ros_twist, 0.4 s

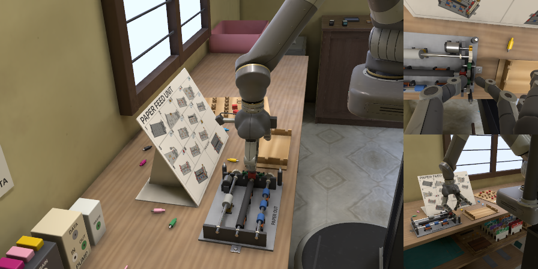R 398 331 82, 1 -7 -100, 12 -99 7, 16, tips 0 -20 175, 30 124 157, 0 20 178, -30 123 159. Base. Camera 146 1275 686, 35 -81 -46, -93 -37 -6

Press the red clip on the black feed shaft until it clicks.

twist: {linear: {x: 0.053, y: -0.117, z: 0.101}, angular: {x: 0.02, y: 0.01, z: -0.12}}
gripper: {position: 0.025}
thumb: {thumb_x: 0.000, thumb_y: 0.014, thumb_z: -0.009}
index: {index_x: 0.000, index_y: 0.000, index_z: 0.000}
middle: {middle_x: 0.000, middle_y: 0.000, middle_z: 0.000}
ring: {ring_x: 0.000, ring_y: 0.000, ring_z: 0.000}
cmd_vel: {linear: {x: 0.000, y: 0.000}, angular: {z: -0.002}}
